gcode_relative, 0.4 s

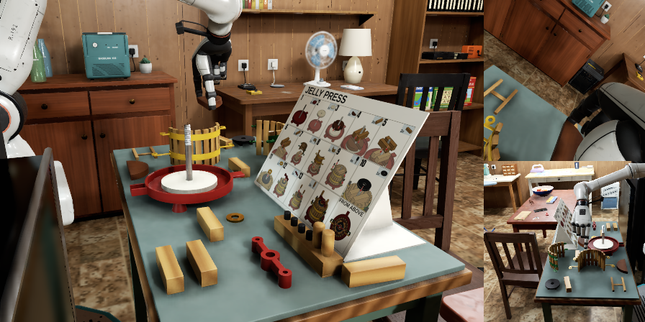R 598 86 216, 1 0 -100, 13 99 1, 88, tips 21 -8 177, 21 139 178, 9 64 89, -14 60 80, -31 59 73. Base. Camera 142 -1034 414, 44 84 -31, 89 -46 0

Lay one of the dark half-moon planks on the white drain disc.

G91 G1 X1.2 Y0.8 Z-0.8 A0.0 B0.0 C0.0 S72.6
M100 (base) -9.3 -8.8 0.0
